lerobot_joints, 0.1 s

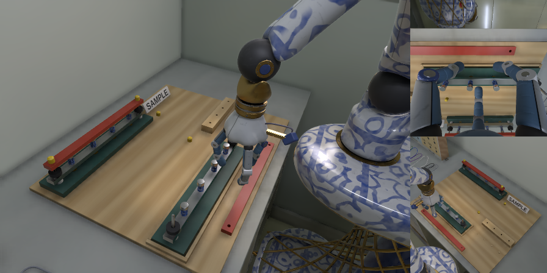R joints -68 18 -27 121 12 43 -27, 330 267 113, 0 1 -100, 50 87 1, 61, tips 0 -39 146, 33 20 146, -33 19 146. Torso joints 544. Base. Camera 217 749 564, 31 -73 -61, -90 -43 6
{"j1.pos": -67.7, "j2.pos": 18.0, "j3.pos": -26.6, "j4.pos": 120.6, "j5.pos": 12.1, "j6.pos": 43.2, "j7.pos": -26.5, "grip.pos": 43, "thumb_x.pos": 0.0, "thumb_y.pos": -38.8, "thumb_z.pos": 146.5, "index_x.pos": 33.3, "index_y.pos": 19.6, "index_z.pos": 146.4, "middle_x.pos": -33.4, "middle_y.pos": 19.3, "middle_z.pos": 146.3, "t1.pos": 543.6, "forward.pos": 0.0, "left.pos": 0.0, "turn_left.pos": 0.0}

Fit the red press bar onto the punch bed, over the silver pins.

{"j1.pos": -68.6, "j2.pos": 13.2, "j3.pos": -28.9, "j4.pos": 129.4, "j5.pos": 10.2, "j6.pos": 39.4, "j7.pos": -27.6, "grip.pos": 44, "thumb_x.pos": 0.0, "thumb_y.pos": -39.1, "thumb_z.pos": 146.5, "index_x.pos": 33.4, "index_y.pos": 19.7, "index_z.pos": 146.4, "middle_x.pos": -33.8, "middle_y.pos": 19.4, "middle_z.pos": 146.4, "t1.pos": 543.9, "forward.pos": 0.0, "left.pos": 0.1, "turn_left.pos": 0.0}
